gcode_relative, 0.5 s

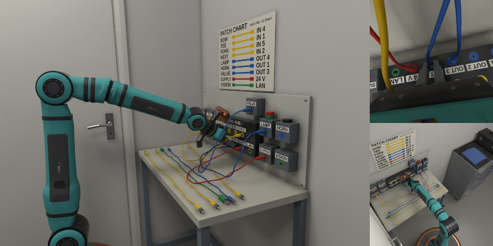R 772 -129 92, 79 -6 -61, 8 100 0, 12. Camera 63 -1054 406, 45 88 -18, 89 -46 -3

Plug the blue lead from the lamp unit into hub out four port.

G91 G1 X0.0 Y0.0 Z0.0 A0.0 B0.0 C0.0 S0.3
